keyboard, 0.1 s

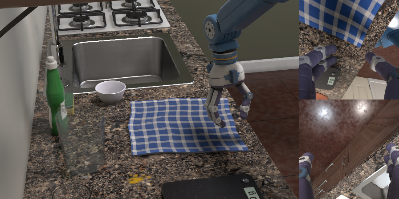R 360 528 1776, 0 100 0, -60 0 -80, 126, tips 0 -75 146, 12 74 147, -12 74 147. L 188 635 1107, 10 98 -15, 91 -3 40, 52, tips 0 39 146, 12 -30 147, -12 -30 147. Camera 733, -1 46 89, 100 3 0

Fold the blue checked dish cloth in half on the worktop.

L> d3 f5 w1 e3 x13 thumb 0 2 -1 index 0 6 -1 middle 0 6 -1
